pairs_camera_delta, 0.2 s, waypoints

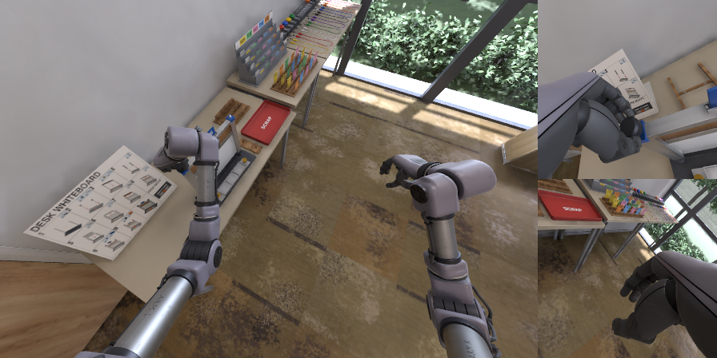R 399 -3 605, 0 45 89, 0 -89 45, 33, tips 15 23 124, 23 70 125, 5 71 125, -11 40 66, -27 37 59. L -326 -48 659, 0 45 89, 96 24 -12, 26, tips 15 -27 124, 22 -68 125, 5 -69 125, -11 -40 63, -27 -38 56. Base. Head 0 63. Camera 885, 0 -45 -89

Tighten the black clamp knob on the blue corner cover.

R: position x=+0 y=+0 z=+0 grip=+1 thumb thumb_x=+0 thumb_y=-1 thumb_z=+0 index index_x=+0 index_y=+0 index_z=+0 middle middle_x=+0 middle_y=+0 middle_z=+0 ring ring_x=+0 ring_y=+0 ring_z=+0 little little_x=+0 little_y=+1 little_z=+0 | L: position x=-1 y=+0 z=+0 rotation rx=-0.2 ry=+7.6 rz=+14.9 grip=-15 thumb thumb_x=+1 thumb_y=-12 thumb_z=-3 index index_x=+0 index_y=+6 index_z=-1 middle middle_x=+0 middle_y=+9 middle_z=-3 ring ring_x=+0 ring_y=+0 ring_z=-3 little little_x=+0 little_y=+0 little_z=-2 | base forward=+0 left=+0 turn_left=+0.0
